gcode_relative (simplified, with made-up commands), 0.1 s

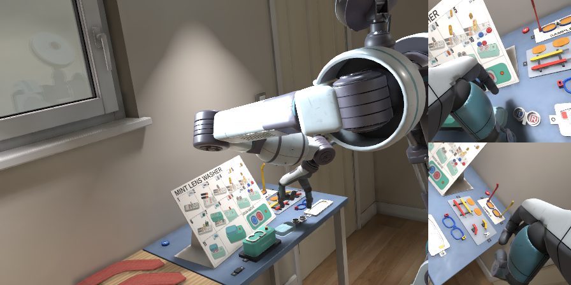R 505 -473 225, 0 0 -100, 88 48 0, 2, tips 24 42 133, 27 75 135, 9 54 93. L 472 -125 90, 0 0 -100, -92 -40 0, 56, tips 22 -5 153, 22 -107 154, 8 -55 93. Base. Camera -361 1078 740, 69 -68 -24, -72 -68 -14

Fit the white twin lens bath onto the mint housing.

T1 G91 G1 X0.0 Y0.0 Z0.0 A0.0 B0.0 C0.0 S2.6
T2 G91 G1 X0.2 Y-0.2 Z-1.0 A0.0 B0.1 C-1.4 S42.2
T2 M100 (thumb) 0.7 -2.8 -5.0
T2 M100 (index) 1.0 3.4 -6.1
